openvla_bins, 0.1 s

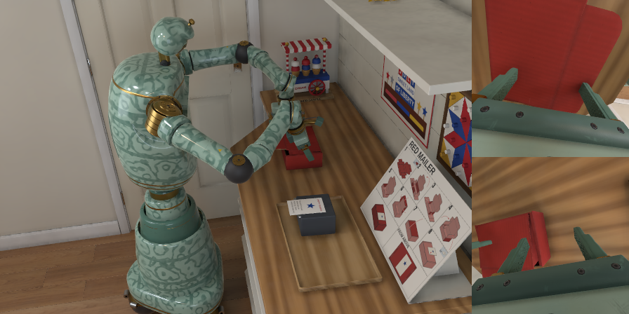R 264 -29 1797, 41 58 70, 11 73 -68, 79. L 205 -105 1964, 9 84 53, -99 10 0, 109. Base. Camera 1072, -8 -84 -53

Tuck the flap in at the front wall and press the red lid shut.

145 129 137 138 120 131 195 130 134 132 130 139 110 252 128 128 128
